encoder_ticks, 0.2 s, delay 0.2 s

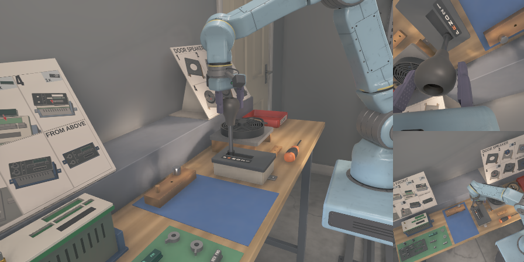R joints -37 18 -3 95 -21 78 34, 453 270 198, 0 0 -100, 38 93 1, 66. Torso joints 501. Base. Camera 119 919 379, 52 -80 -31, -85 -52 -7
1632,2256,2018,3132,1808,2938,2430,66,501,0,0,2048

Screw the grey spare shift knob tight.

1699,2223,2125,3182,1784,2918,1920,66,501,0,0,2048
